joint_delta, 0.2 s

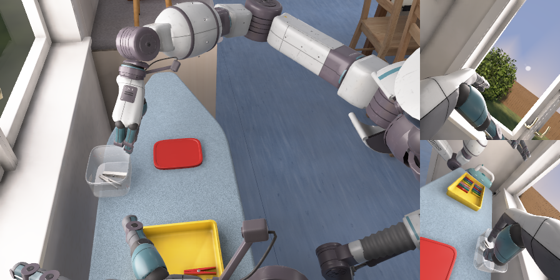R joints 135 59 -88 97 115 -63 -43, 780 -240 994, 16 1 -99, 25 97 5, 9, tips 21 37 153, 24 78 155, 9 55 93. L joints 86 31 -6 123 36 -77 87, 786 200 1244, 60 -76 -25, -80 -56 -22, 119, tips 21 14 152, 30 -130 154, 6 -130 154. Torso joints 285. Camera 656 443 1671, -9 -70 -71, -99 12 1

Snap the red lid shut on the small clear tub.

R503559502576507489459501t500500500i499501500m500500499 L499500500502499499501500t500500500 T501
